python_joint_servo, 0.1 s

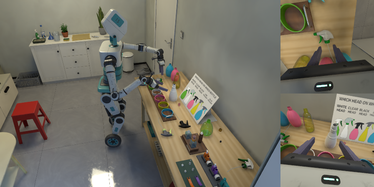R joints 9 41 0 118 -133 62 4, 569 -296 156, 80 27 -54, 31 -95 -2, 108. L joints 77 12 -72 68 -113 96 -114, 575 74 107, 10 3 -99, -25 97 0, 50. Torso joints 380. Base. Camera 358 -1964 1239, -1 82 -57, 100 0 -2
right.servo_j([0.161, 0.721, 0.007, 2.062, -2.329, 1.085, 0.062])
right.gripper.move(0.108)
left.servo_j([1.352, 0.217, -1.262, 1.182, -1.971, 1.684, -1.997])
left.gripper.move(0.050)
torso.move(0.380)
base.move(0.000, 0.000, 0.000)

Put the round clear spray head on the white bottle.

right.servo_j([0.186, 0.691, -0.029, 2.031, -2.450, 1.108, 0.123])
left.servo_j([1.351, 0.218, -1.261, 1.184, -1.970, 1.684, -1.995])
